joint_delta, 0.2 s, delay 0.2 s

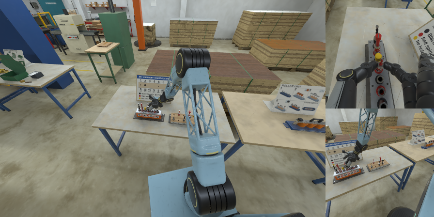R joints 4 45 5 106 -95 -35 130, 808 174 148, 37 62 -70, 88 -47 5, 12, tips 0 -18 175, 30 107 171, 0 17 177, -30 98 175. Torso joints 604. Camera 20 187 908, 69 -14 -71, -20 -98 0

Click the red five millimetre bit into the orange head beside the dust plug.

R500506501498504501494488t500522489i500502499m500466482r500500500
